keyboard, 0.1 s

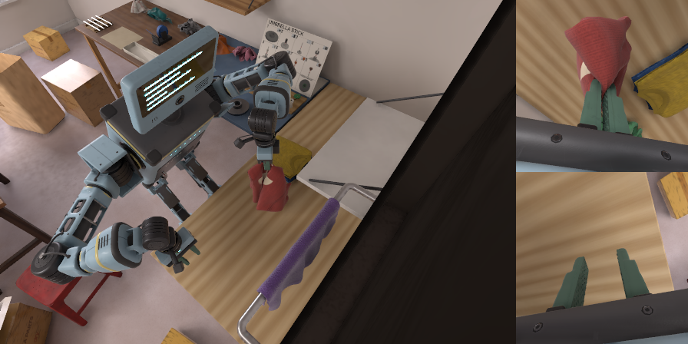R -254 911 318, 24 97 3, -73 20 -66, 36. L 2 804 603, 4 100 -5, 6 5 100, 4. Base. Camera 1854, -3 81 58, 100 4 0

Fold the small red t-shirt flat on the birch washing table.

L> f1 s1 q3 x4
